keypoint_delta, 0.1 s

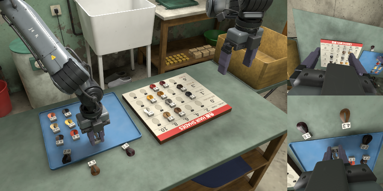R -157 621 532, 0 100 -1, -86 0 -50, 23. L 293 379 629, 0 100 0, -90 0 -45, 94. Base. Camera 1461, 1 62 78, 100 -1 0

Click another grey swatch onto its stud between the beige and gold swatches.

R524478516480500489520501512 L500500500 B500500500
